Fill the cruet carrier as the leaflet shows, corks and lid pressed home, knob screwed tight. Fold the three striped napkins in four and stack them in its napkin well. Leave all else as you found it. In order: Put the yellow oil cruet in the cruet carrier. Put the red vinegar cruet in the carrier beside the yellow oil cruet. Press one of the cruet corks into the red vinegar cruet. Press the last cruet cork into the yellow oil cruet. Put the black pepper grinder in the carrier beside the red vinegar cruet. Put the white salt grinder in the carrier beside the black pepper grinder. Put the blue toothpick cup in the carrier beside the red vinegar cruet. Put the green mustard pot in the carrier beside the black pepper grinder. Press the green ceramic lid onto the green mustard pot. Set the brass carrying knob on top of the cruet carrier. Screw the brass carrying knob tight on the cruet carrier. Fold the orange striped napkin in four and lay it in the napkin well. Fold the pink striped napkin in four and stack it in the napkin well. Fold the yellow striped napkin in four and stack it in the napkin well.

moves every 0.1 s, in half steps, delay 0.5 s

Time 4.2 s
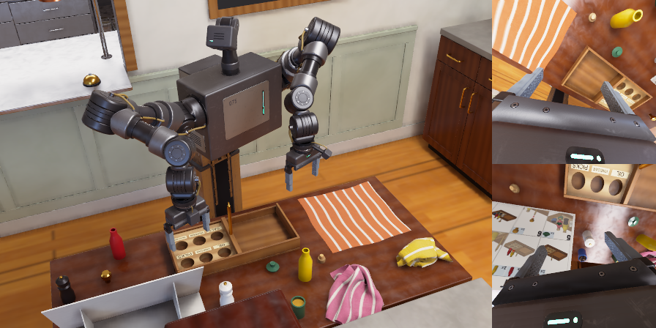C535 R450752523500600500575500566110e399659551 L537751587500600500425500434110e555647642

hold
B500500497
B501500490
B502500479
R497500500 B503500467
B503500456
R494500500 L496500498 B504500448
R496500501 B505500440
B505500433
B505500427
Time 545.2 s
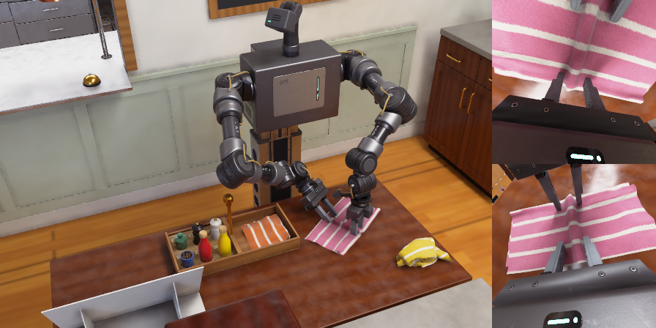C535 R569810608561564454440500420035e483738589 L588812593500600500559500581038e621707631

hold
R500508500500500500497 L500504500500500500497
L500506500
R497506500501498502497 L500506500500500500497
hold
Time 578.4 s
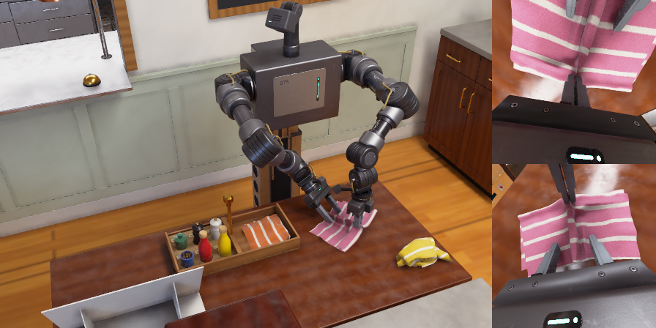C535 R571808608559567456441500420068e502719589 L588806593500600500559500581003e622702632

R500500500
hold
hold
hold
R500502500
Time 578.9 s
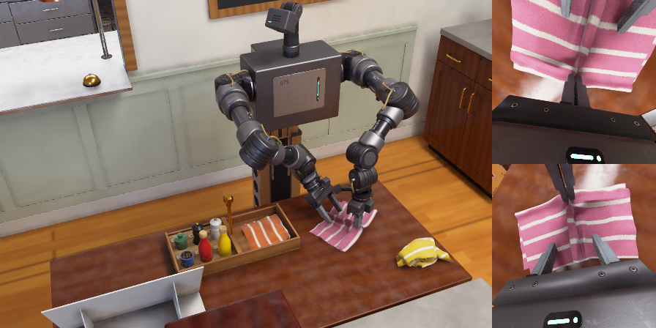C535 R571808608553575460440500420068e503718589 L588806593500600500559500581003e622702632

R500504500
R500506500
R500508500
R498508501
hold
R500502500
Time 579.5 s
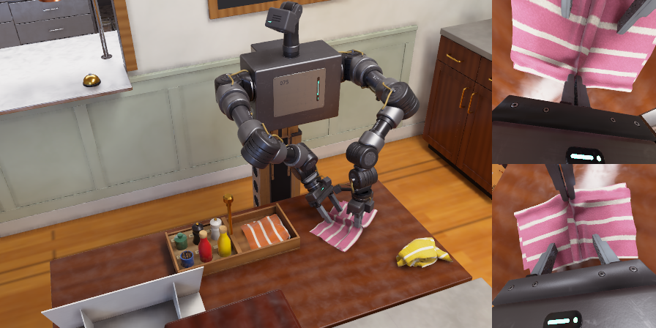C535 R571808608553575460440500420068e504718589 L588806593500600500559500581003e622702632

hold
hold
hold
hold
R500502500
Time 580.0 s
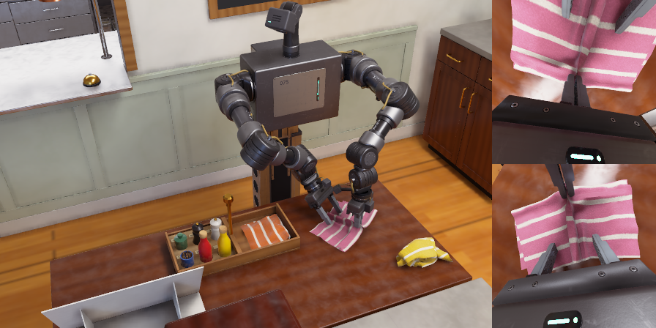C535 R571810608553575460440500420068e503719589 L588806593500600500559500581003e622702632

R500504500
hold
R500504500
R498504501
R498504501
hold
R500504500
hold
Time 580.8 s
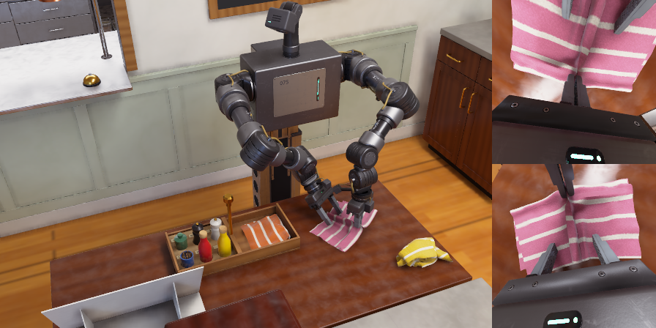C535 R571810608553575460440500420068e503720589 L588806593500600500559500581003e622702632

hold
R500504500501500502540
R500504500501500502540
R500504500501500502540
R500504500500500500536
hold
R498502501
hold
R500504500
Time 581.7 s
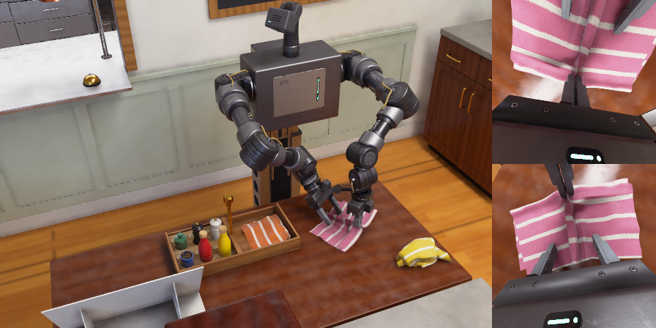C535 R571810608553575460440500420082e503720589 L588806593500600500559500581003e622702632

R500504500
hold
hold
hold
R500500500
hold
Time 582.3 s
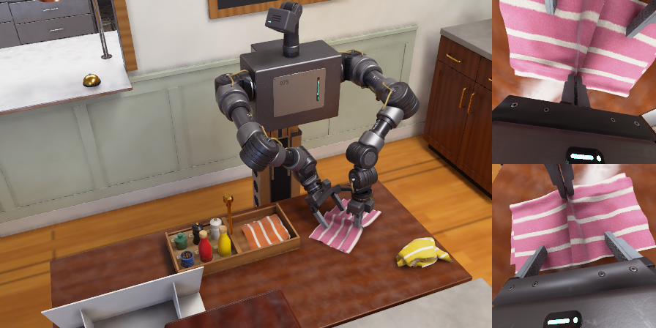C535 R571810608553575460440500420110e503720589 L588806593500600500559500581003e622702632

R500496500501498502500
R498490501
R498486501
R501486502
R501490502
R500492500501500502500
R500496500
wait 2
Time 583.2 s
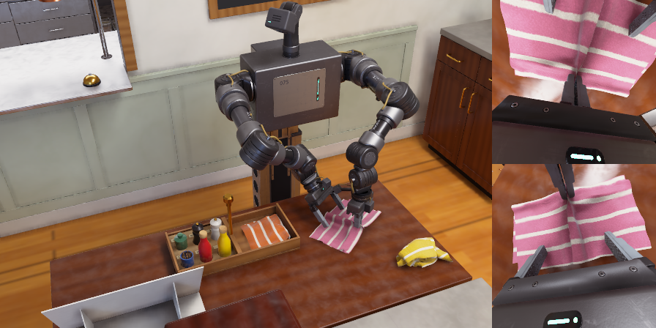C535 R571808608553576461441500420110e503718589 L588806593500600500559500581003e622702632

R500500500500500500497
hold
R501502502
R500502503500500500497
hold
R498500501500500500497
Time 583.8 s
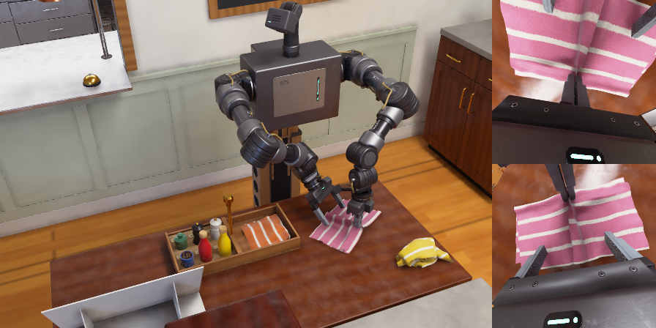C535 R571807608552576462441500420110e503717589 L588806593500600500559500581003e622702632

hold
R500500500500500500497
hold
R500498500500500500497
hold
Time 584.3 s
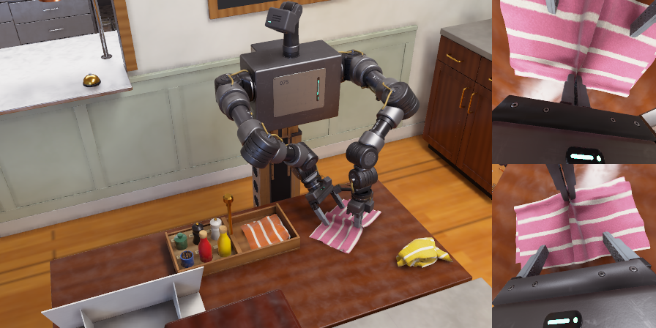C535 R571808608552576462441500420101e503717589 L588806593500600500559500581003e622702632

R500500500500500500497
hold
R500500500500500500497
hold
R500498500500500500497
